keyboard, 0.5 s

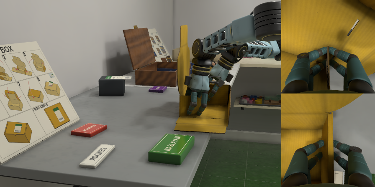R 252 300 1495, -49 86 11, 23 0 97, 14, tips 19 -16 129, 19 14 129, -19 14 129, -19 -21 130. L 181 322 1303, -16 99 -1, 17 2 -99, 0, tips 18 7 126, 19 -7 127, -19 -5 126, -19 9 127. Base. Camera 1139, 0 19 98, 100 1 0

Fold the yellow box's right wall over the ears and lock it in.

R> d2 f14 s3 i9 j8 x14 thumb 0 -4 2 index 0 4 3 middle 0 4 3 ring 0 -3 3 L> d1
